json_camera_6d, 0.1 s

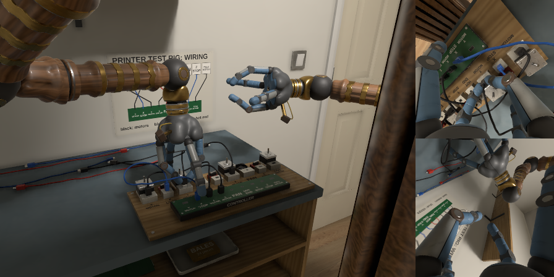R 82 -150 913, -99 5 -14, 1 -93 -37, 24, tips 0 -22 179, 146 0 158, 0 21 178, -146 0 157. L -67 109 826, 7 97 22, -89 16 -43, 7, tips 0 13 178, 116 0 177, 1 -14 177, -116 0 177. Base. Camera 451, 1 -93 -37
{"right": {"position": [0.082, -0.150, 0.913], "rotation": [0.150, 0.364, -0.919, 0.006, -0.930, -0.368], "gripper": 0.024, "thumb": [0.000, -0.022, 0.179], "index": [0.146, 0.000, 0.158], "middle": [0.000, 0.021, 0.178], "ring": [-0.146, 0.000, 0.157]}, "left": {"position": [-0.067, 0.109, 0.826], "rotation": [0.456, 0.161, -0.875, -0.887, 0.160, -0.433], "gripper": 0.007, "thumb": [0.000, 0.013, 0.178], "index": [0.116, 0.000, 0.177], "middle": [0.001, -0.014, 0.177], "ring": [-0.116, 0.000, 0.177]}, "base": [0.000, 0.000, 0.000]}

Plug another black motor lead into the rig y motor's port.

{"right": {"position": [0.082, -0.150, 0.913], "rotation": [0.149, 0.364, -0.919, 0.006, -0.930, -0.367], "gripper": 0.024, "thumb": [0.000, -0.022, 0.178], "index": [0.146, 0.000, 0.158], "middle": [0.000, 0.022, 0.178], "ring": [-0.146, 0.000, 0.158]}, "left": {"position": [-0.067, 0.116, 0.828], "rotation": [0.457, 0.161, -0.875, -0.887, 0.160, -0.433], "gripper": 0.000, "thumb": [0.000, -0.018, 0.154], "index": [0.116, 0.000, 0.177], "middle": [0.000, 0.028, 0.142], "ring": [-0.116, 0.000, 0.177]}, "base": [0.000, 0.000, 0.000]}
